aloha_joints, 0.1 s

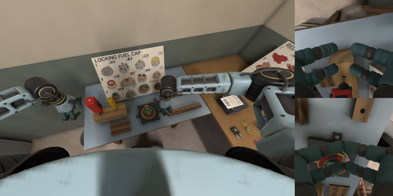R joints 78 35 -104 114 -108 75 55, 371 -87 75, -1 -1 -100, -89 -46 1, 0, tips 19 -7 108, 19 6 109, -19 8 109, -19 -8 109. L joints 97 96 -117 126 -103 74 37, 332 382 114, 0 0 -100, 100 9 0, 16, tips 19 16 109, 19 -16 109, -19 -16 109, -19 16 109. Torso joints 749. Base. Head 0 60. Camera 120 1 633, 50 0 -87, 0 -100 0
[1.688, 1.677, -2.039, 2.201, -1.795, 1.295, 0.644, 0.14, 0.019, 0.016, 0.109, 0.019, -0.016, 0.109, -0.019, -0.016, 0.109, -0.019, 0.016, 0.109, 1.370, 0.612, -1.822, 1.986, -1.877, 1.318, 0.962, 0.00, 0.019, -0.007, 0.108, 0.019, 0.006, 0.109, -0.019, 0.008, 0.109, -0.019, -0.008, 0.109, 0.749, 0.000, 0.000, 0.000, -0.001, 1.046]

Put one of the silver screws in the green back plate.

[1.688, 1.678, -2.039, 2.202, -1.795, 1.295, 0.644, 0.14, 0.019, 0.016, 0.109, 0.019, -0.016, 0.109, -0.019, -0.016, 0.109, -0.019, 0.017, 0.109, 1.329, 0.460, -1.813, 1.917, -1.900, 1.326, 1.069, 0.00, 0.019, -0.006, 0.108, 0.019, 0.005, 0.108, -0.019, 0.006, 0.108, -0.019, -0.006, 0.108, 0.749, 0.000, 0.000, 0.000, -0.001, 1.046]
